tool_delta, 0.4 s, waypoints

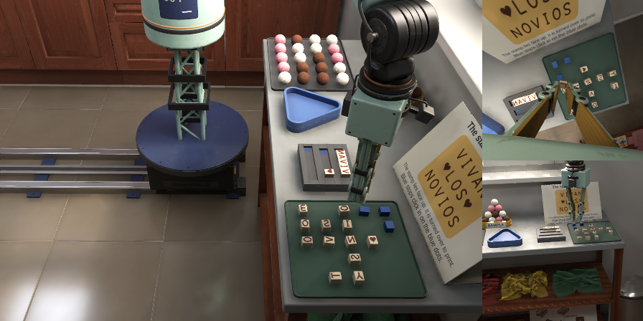R 246 667 645, 1 100 -2, -46 -1 -89, 19. Base. Camera 751, 1 68 73, 100 -1 0

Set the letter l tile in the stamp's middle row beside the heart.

R445447496500498573491 B500500500
